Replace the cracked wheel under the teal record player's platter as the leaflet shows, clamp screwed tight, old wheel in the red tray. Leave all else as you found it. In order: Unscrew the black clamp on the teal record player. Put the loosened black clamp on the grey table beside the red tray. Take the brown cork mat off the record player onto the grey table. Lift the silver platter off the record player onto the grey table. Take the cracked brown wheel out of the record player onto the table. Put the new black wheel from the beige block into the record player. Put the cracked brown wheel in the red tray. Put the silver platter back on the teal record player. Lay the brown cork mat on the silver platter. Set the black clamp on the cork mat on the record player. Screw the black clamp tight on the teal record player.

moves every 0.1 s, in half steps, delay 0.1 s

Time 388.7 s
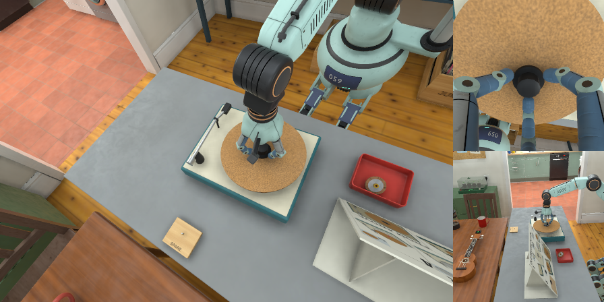C560 R506624319500600500425500566046t500469647i527516646m473515647e561536383

R500498500500398500500
R500498500500396500500
R500500500500398500500
R500500500500396500500
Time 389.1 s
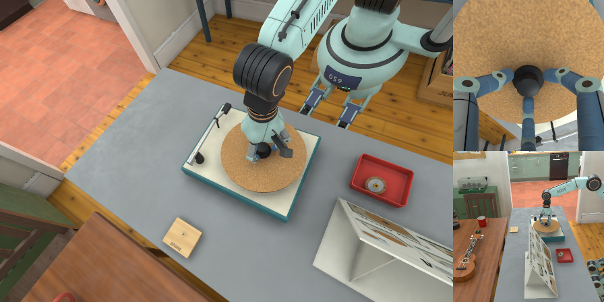C560 R506624319500600500400500496046t500469647i527516646m473515647e561536383

R500500500500396500500
R500500500500398500500
R500500500502400501500
R500500500502396501500
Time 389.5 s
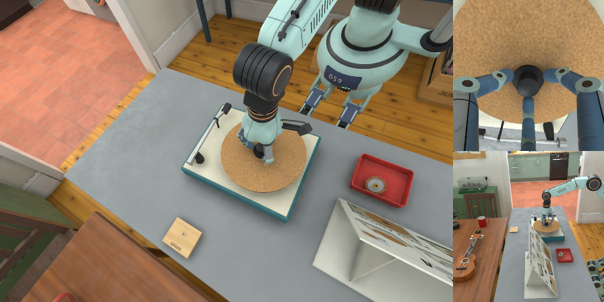C560 R506624319500600500431500428046t500469647i527516646m473515647e561536383

R500500500500396500500
R500500500500404500500
R500500500500440500500
hold
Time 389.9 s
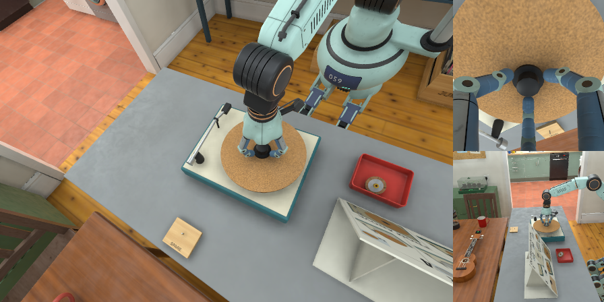C560 R506624319500600500499500400046t500469647i527516646m473515647e561536383

hold
hold
hold
Rt500505500i496498500m505497499
hold
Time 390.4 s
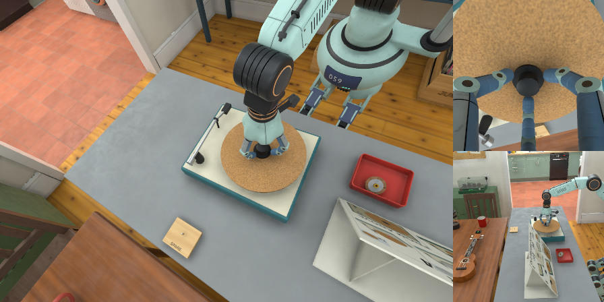C560 R506624319500600500508500400046t500469647i527516646m473515647e561536383

Rt500505500i496498500m505497500
Rt500505500i496498500m504498500
Rt500505500i497498500m504498500
Rt500505500i497497500m505498500
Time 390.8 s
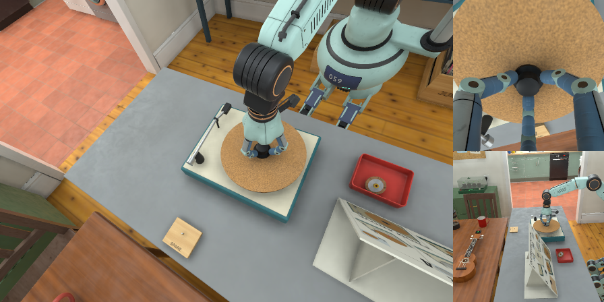C560 R506624319500600500508500400033t500476647i522513646m479512647e561536383

Rt500501500i496497500m504498500
Rm500499500
Ri499499500m500500499
Rt500512496i489494495m513492494
Rt500520491i480489488m523487487
Rt500521490i478488486m525486485
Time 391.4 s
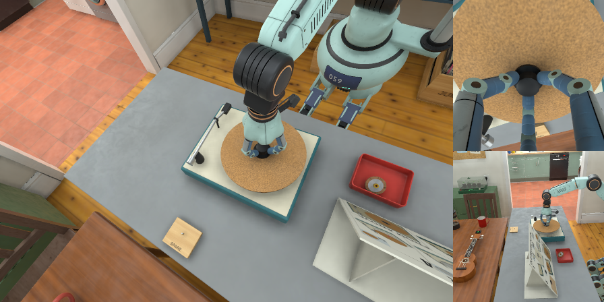C560 R506624319500600500508500400027t500478647i519510646m481511646e561536383

Rm523487486
R500498500500502500500t500519491
R500498500500522500500
R500498500500546500500m523486486
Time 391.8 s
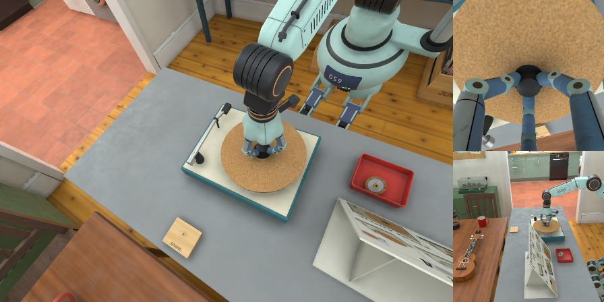C560 R506624319500600500505500400024t500480646i518510646m483511646e561536383

R501498498500564500500
R501498498500578500500
R500498500498582499500
R500498500498584499500t500521489i476487485m525484484
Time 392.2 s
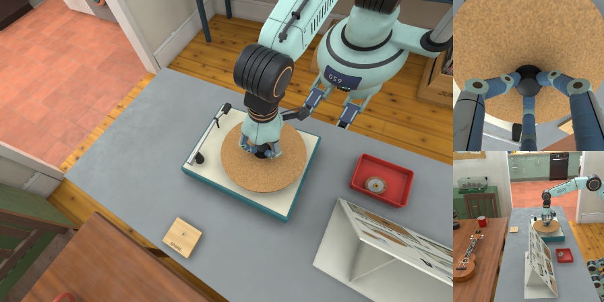C560 R506624319500600501456500410024t500479646i518510646m483511646e561536383

R501498498500584500500t500524487i473485482m528482480
R501498498500578500500t500526485i470483479m531481477
R501498498499550502500
hold
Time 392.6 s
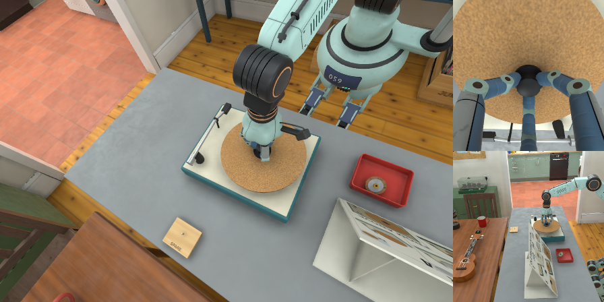C560 R506624319500600501414501449024t500480646i518510646m483510646e561536383

hold
hold
R500498500498520499500
R500498500498542499500
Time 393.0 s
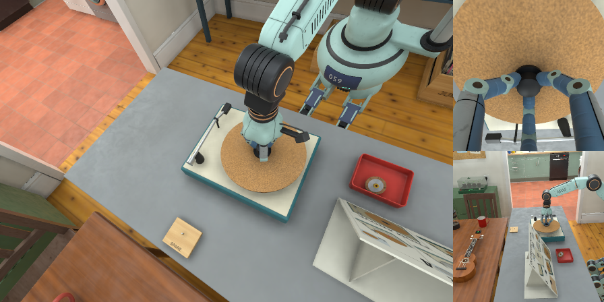C560 R506624319500600500411500454024t500480646i518510646m483511646e561536383

R501498498500550500500
R501498498500546500500t500520490i476487485m524483484
R501498498500530500500t500519491i477488486m523484485
Rt500521489i474486483m526482482
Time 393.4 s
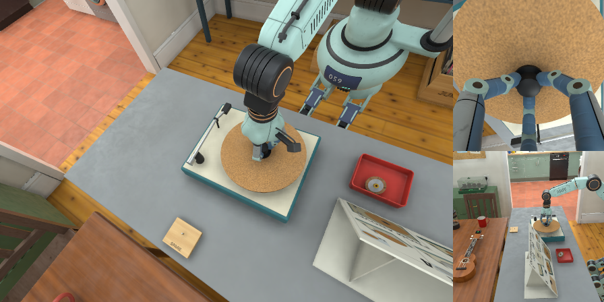C560 R506624319500600500401500486024t500480646i518510646m483511646e561536383

Rt500524487i471484480m529481479
R500498500t500525486i470483479m530480478
R500498500499502502500
R500498500499520502500t500523488i473485482m528482481
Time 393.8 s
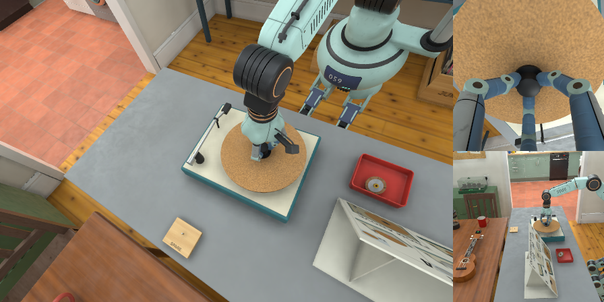C560 R506624319500600501401500489024t500480646i518510646m483510646e561536383

R501498498498540499500t500518491i478488487m522485486
R501498498498548499500
R500498500500548500500t500519491i477487486m524484485
R500498500500530500500t500522489i474486483m526482482
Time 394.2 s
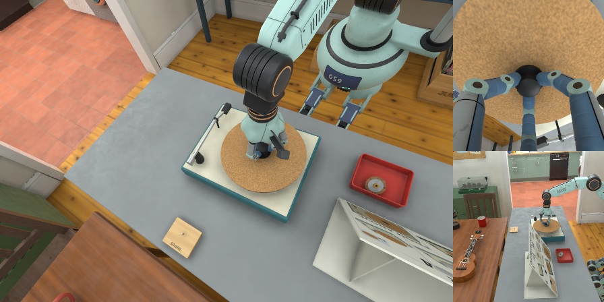C560 R506624319500600500402500518024t500480646i518510646m483511646e561536383

R501498498500510500500t500521489i475487484m525483483
Rt500519490i476488486m523484485
Rt500522489i474486483m526482482
R500498500499504502500t500525486i470484479m530480478
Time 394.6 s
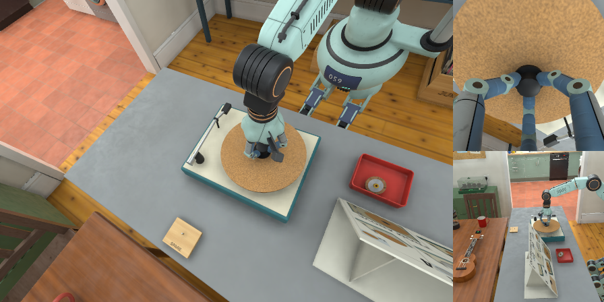C560 R506624319500600500404500526024t500480646i518510646m483511646e561536383

R500498500499522502500
R500498500500540500500
R498498499500548500500
R498498499500546500500
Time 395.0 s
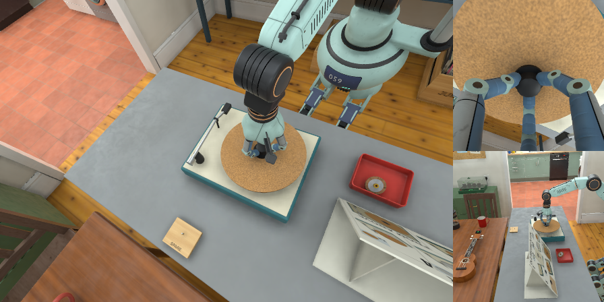C560 R506625319500600500411500545024t500480646i518510646m483511646e561536383

R500498500500530500500
hold
hold
R498498499499522502500i468485478m528478478
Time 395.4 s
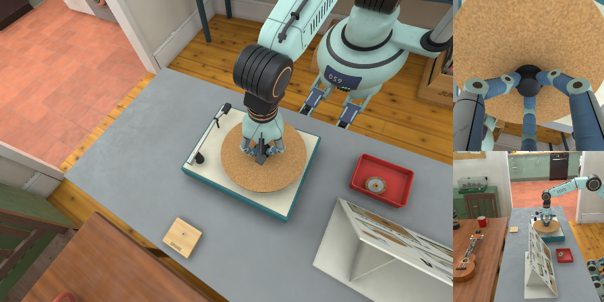C560 R506625320500600501420500560024t500480646i519509646m484511646e561536383

R498498499499544502500
R498498499500550500500
R500498500500548500500
R500498500499530502500
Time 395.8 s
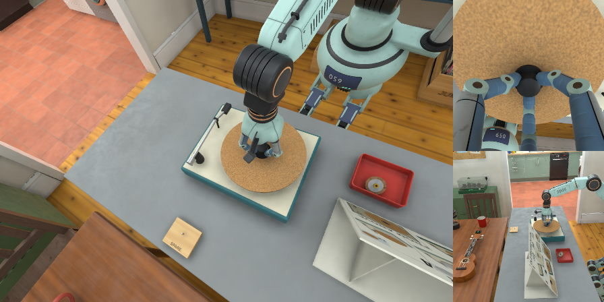C560 R506625319500600501441500581024t500480646i518510646m483511646e561536383

hold
hold
hold
R498498499500502500500
R498498499500514500500
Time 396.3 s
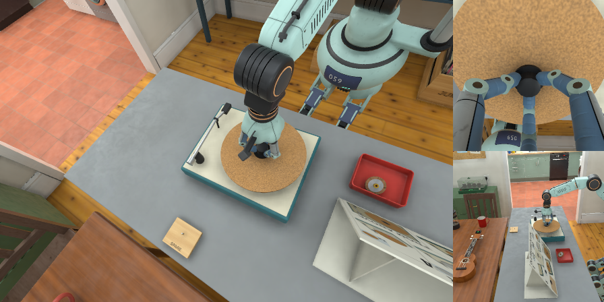C560 R506625319500600500448500586024t500480646i518510646m484511646e561536383

R498498499500532500500
R500498500500546500500
R500498500500552500500
R498498499499542502500i468486478m528478478
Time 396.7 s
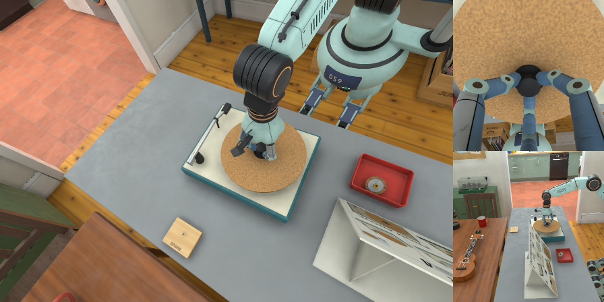C560 R506625319500600500471500596024t500480646i519509646m484511646e561536383

R498498499499520502500
hold
R498498499500502500500i467487478m527476478
hold
R498498499500522500500
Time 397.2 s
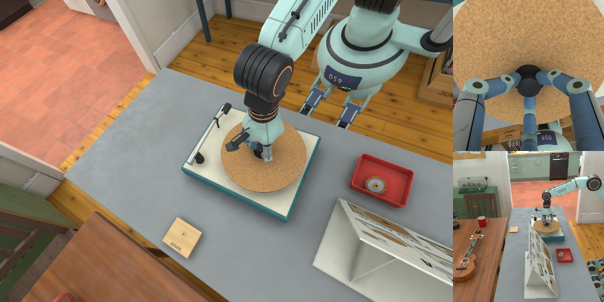C560 R506625319500600500484500599024t500480646i519509646m484512646e561536383

R498498499500556500500
R498498499500562500500i466488478m526475478
R498498499500536500500
hold
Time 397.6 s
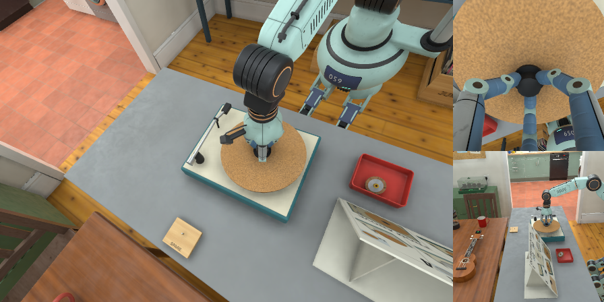C560 R506625319501600500513500599024t500480646i519508646m485512646e561536383

hold
R500498500499538502500i465490478m525473478
R500498500499570502500
R497498500500554500500
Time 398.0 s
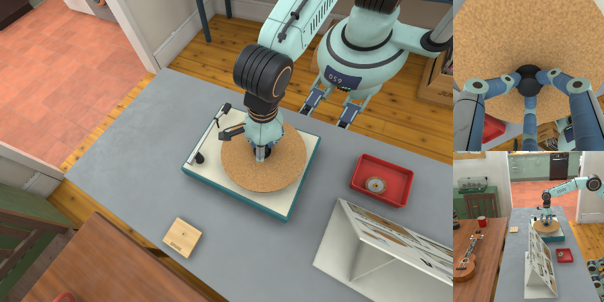C560 R506625319500600500526500596024t500480646i519508646m485512646e561536383

R497498500i464492478m523472478
R499498502500506500500i463494478m522470478
hold
Rt500520490i471492483m520477483
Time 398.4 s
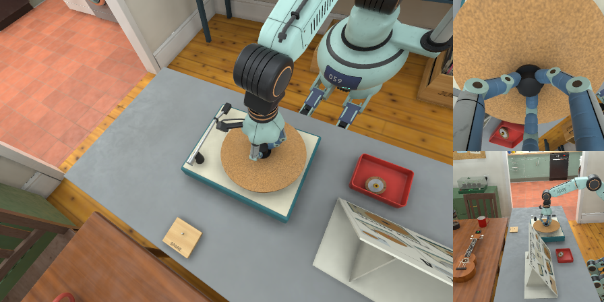C560 R506625319500600500548500588024t500480646i520507646m486514646e561536383

Rt500507497i490498496m507492496
Rt500499500i501501500m499500500
Rt500497500i502502500m497501500
Rt500495500i504503500m495501500
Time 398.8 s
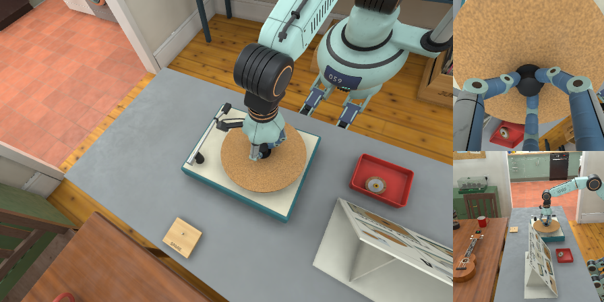C560 R506624319500600500548500588027t500478646i522506646m486515646e561536383

Rt500491500i507508500m489502500
Ri504507501m488501500
Rt500496500m492500500
hold
